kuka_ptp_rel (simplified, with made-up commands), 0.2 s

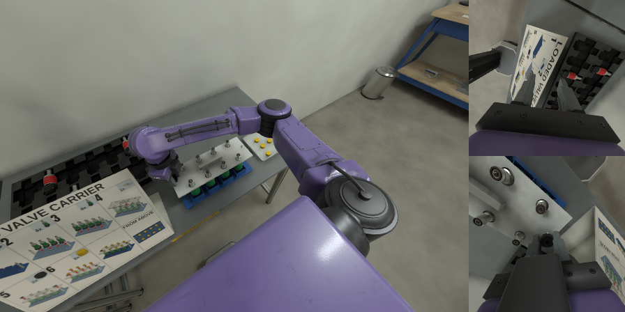R joints 81 21 94 100 -62 -113 -114, 442 0 140, 2 0 -100, -77 64 -1, 27. L joints 125 75 75 98 -26 -138 -3, 458 419 332, 0 0 -100, 98 20 0, 45. Torso joints 825. Base. Head -33 56. Camera 107 -39 669, 47 -30 -83, -54 -84 0

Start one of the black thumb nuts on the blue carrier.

R: PTP_REL {A1 0.08, A2 0.05, A3 -0.02, A4 0.14, A5 0.06, A6 0.00, A7 0.09}
R: GRIP(0.5)
L: PTP_REL {A1 0.11, A2 0.06, A3 0.00, A4 0.10, A5 0.12, A6 -0.13, A7 0.14}
